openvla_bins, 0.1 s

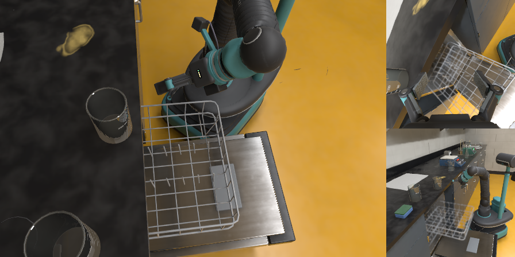R -44 -100 702, -71 16 68, 62 -31 72, 96. Camera 916, 6 -46 -88

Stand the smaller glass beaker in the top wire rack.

126 130 121 137 119 120 255
